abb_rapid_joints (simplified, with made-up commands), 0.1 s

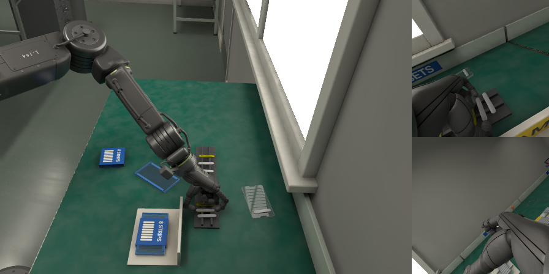R joints 46 42 -32 121 82 -37 74, 486 -30 322, -15 98 -10, 98 16 8, 81, tips 13 -10 103, 18 89 104, 3 90 105, -11 90 102, -24 88 86. L joints 74 111 -105 100 55 -23 79, 344 626 12, 28 -19 -94, -56 -83 0, 30, tips 13 -10 91, 13 -69 92, 5 -36 62, -8 -34 56, -17 -33 50. Torso joints 649. Base. Camera 740 303 630, -63 49 -61, 58 81 5
T_ROB_R: MoveAbsJ [45.7,42.5,-31.6,120.5,82.2,-37.3,74.1], v10, fine, tool0;
T_ROB_R: g_MoveTo 80.6;
T_ROB_R: Set_thumb [12.5,-10.3,103.3];
T_ROB_R: Set_index [17.8,89.0,104.3];
T_ROB_R: Set_middle [3.3,89.6,105.3];
T_ROB_R: Set_ring [-10.6,89.9,102.2];
T_ROB_R: Set_little [-23.6,87.9,85.8];
T_ROB_L: MoveAbsJ [73.7,110.6,-105.2,100.1,55.4,-23.1,79.2], v10, fine, tool0;
T_ROB_L: g_MoveTo 30.0;
T_ROB_L: Set_thumb [12.6,-10.0,90.7];
T_ROB_L: Set_index [13.1,-68.8,91.9];
T_ROB_L: Set_middle [5.2,-36.3,62.4];
T_ROB_L: Set_ring [-8.0,-33.5,55.5];
T_ROB_L: Set_little [-17.5,-32.7,49.8];
Set_torso [648.6];
Set_base [0.0,0.0,0.0];

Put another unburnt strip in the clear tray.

T_ROB_L: g_MoveTo 23.1;
T_ROB_L: Set_thumb [13.6,-15.0,90.7];
T_ROB_L: Set_index [13.1,-64.8,91.8];
T_ROB_L: Set_middle [5.2,-36.4,61.9];
T_ROB_L: Set_ring [-8.1,-33.4,55.4];
T_ROB_L: Set_little [-17.7,-32.6,49.7];
Set_base [-0.1,0.1,0.0];
